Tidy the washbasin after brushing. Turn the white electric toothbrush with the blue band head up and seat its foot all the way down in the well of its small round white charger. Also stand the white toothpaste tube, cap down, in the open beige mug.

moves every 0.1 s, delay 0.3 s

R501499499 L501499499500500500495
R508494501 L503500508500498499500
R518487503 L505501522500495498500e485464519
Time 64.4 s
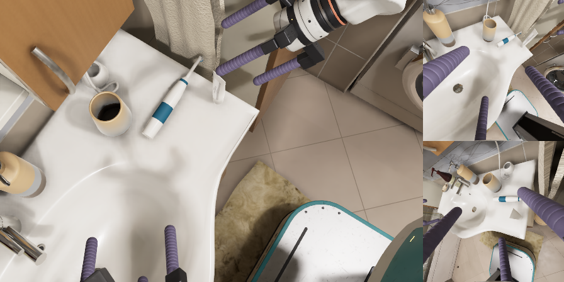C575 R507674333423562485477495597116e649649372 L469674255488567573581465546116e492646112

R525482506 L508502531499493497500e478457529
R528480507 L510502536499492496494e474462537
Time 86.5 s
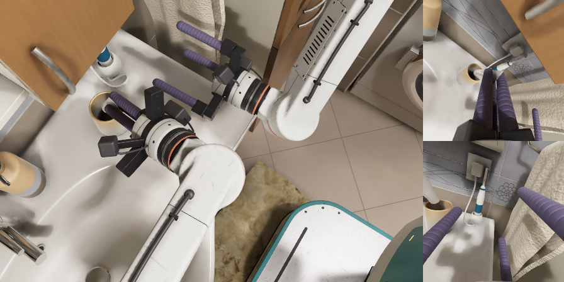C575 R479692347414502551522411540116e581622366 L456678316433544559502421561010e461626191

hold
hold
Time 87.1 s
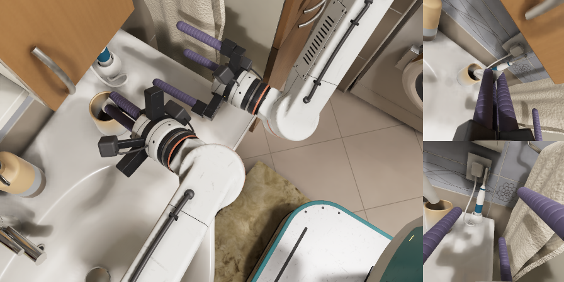C575 R479692347414502551522411540116e581622366 L456678316433544559502421561010e461626191

L491523508496500495500
L491522508494500492500
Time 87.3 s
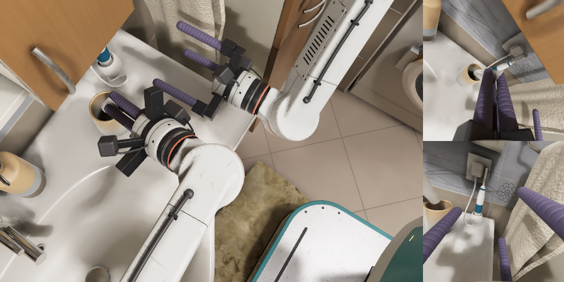C575 R480692346414502551522411540116e581622366 L455679317433544559502421561010e461627191

L492522507492500491500
L493521506492500491500
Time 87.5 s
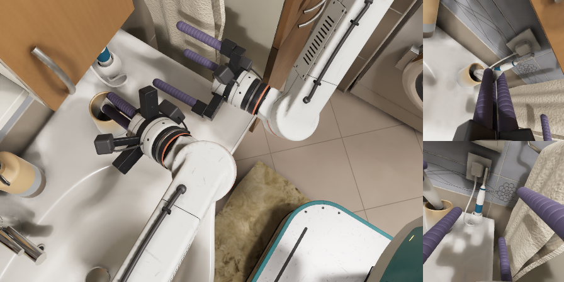C575 R479692347414502551522411540116e581622366 L453685319434546559500422562010e460630193

R501499500 L495520505493500492500
L496517504494500493500
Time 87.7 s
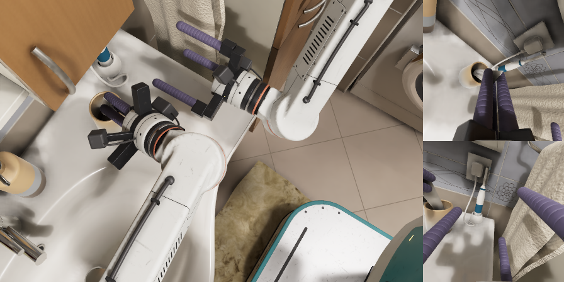C575 R479692347414502551522411540116e581622366 L450690321436553556495425566010e460633195

L496513502495500494500
L497510501497500496500
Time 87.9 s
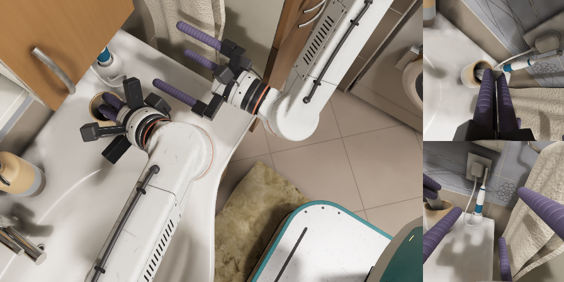C575 R479692347414502551522411540116e581622366 L449695323440561552490430571010e460634197

L499506501498500497500
L500502500
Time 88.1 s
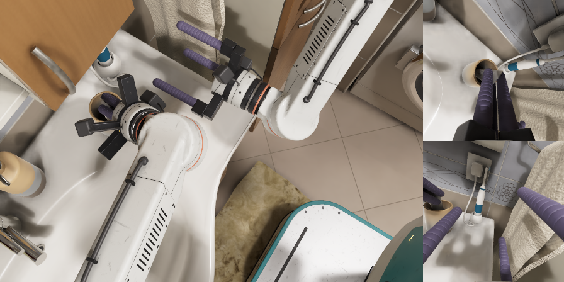C575 R479692347414502551522411540116e581622367 L448700324444566549487434574010e460636199

hold
hold
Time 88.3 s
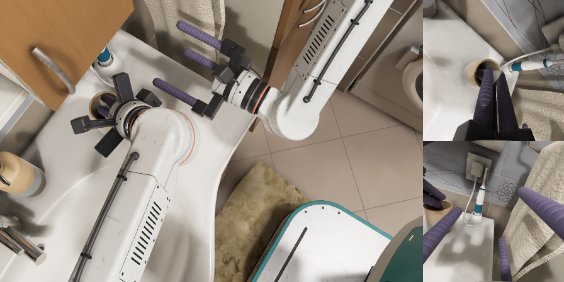C575 R479692347414502551522411540116e581622367 L447702324446570547484437576010e460637200

L501501499500500500511
hold
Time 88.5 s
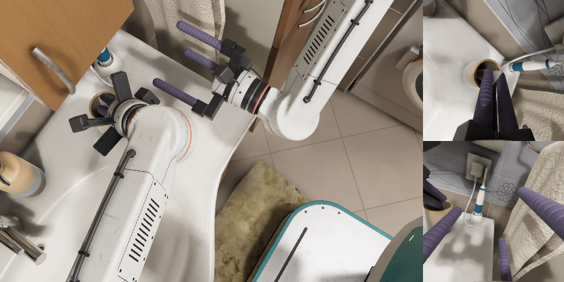C575 R480692347414502551522411540116e581622367 L446702325447571546483438576010e460637201

hold
hold
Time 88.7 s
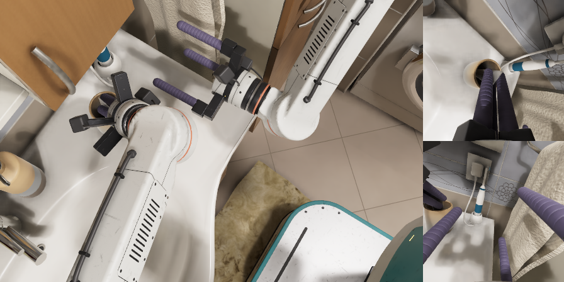C575 R480692347414502551522411540116e581622367 L447702325447571547483437576010e460637201

L505493494500500500504
L513482487
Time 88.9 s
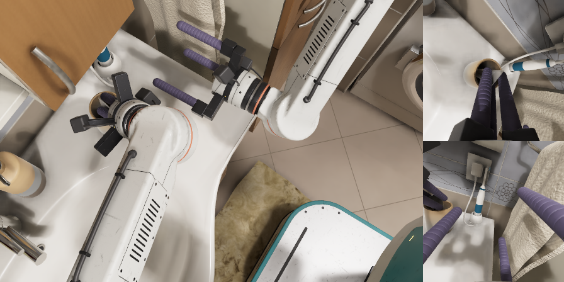C575 R479692347414502551522411540116e581622367 L447703324447571546484438576021e460637201

L523476479500500500529
L533479471
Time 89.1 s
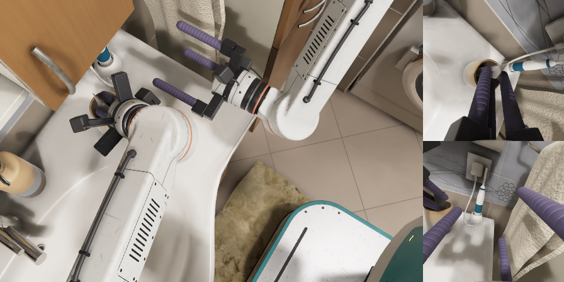C575 R479692347414502551522411540116e581622367 L447703325447571546483438576021e460637201

L538484467500500500540
L539489465500500500532
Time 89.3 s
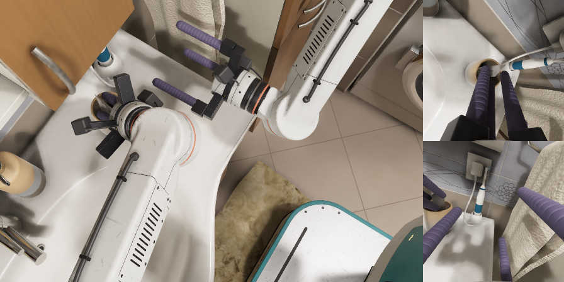C575 R479692347414502551522411540116e581622367 L449700322447571547484438576025e460635199

L538492466499500500540e503485485
L535494469499500500530
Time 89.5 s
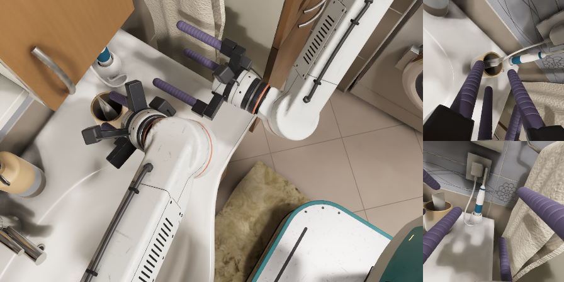C575 R480692347414502551522411540116e581622367 L456695316447571547484437576054e460631194

L528496476
L517497485
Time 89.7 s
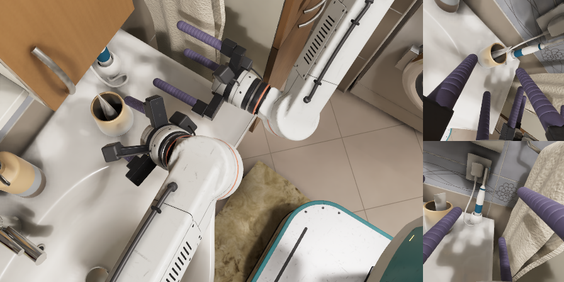C575 R480692347414502551522411540116e581622367 L465692308447571547484437576086e460628190

L508499492
L504499497
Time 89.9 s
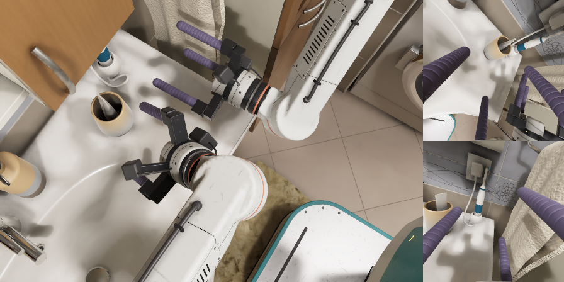C575 R479692347414502551522411540116e581622367 L473691301447571547484437576116e461625187

L501499499
hold
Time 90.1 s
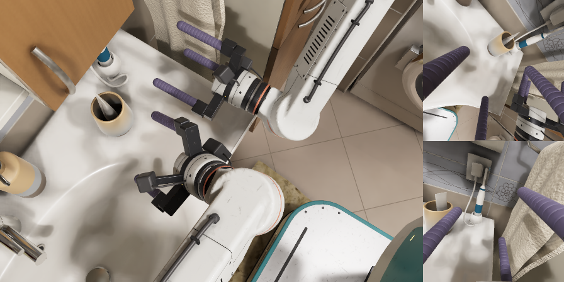C575 R480692347414502551522411540116e581622367 L477690298447571547484437576116e462623186

hold
hold
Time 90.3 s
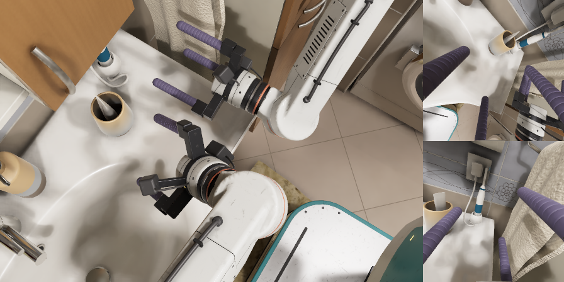C575 R479692347414502551522411540116e581622367 L477691297447571547484438577116e462623186

hold
hold
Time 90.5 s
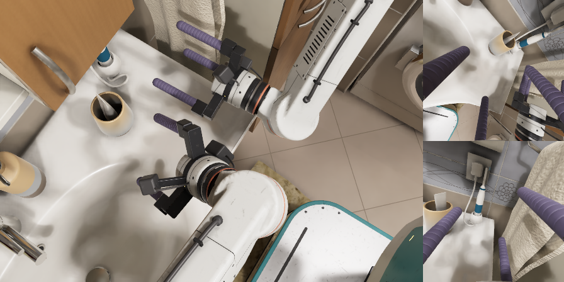C575 R479692347414502551522411540116e581622367 L477690297447571546484438577116e462623186

hold
hold
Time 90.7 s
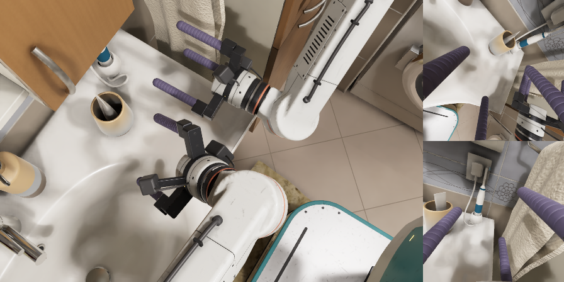C575 R479692347414502551522411540116e581622367 L477691297447571546484438577116e462623186

hold
hold
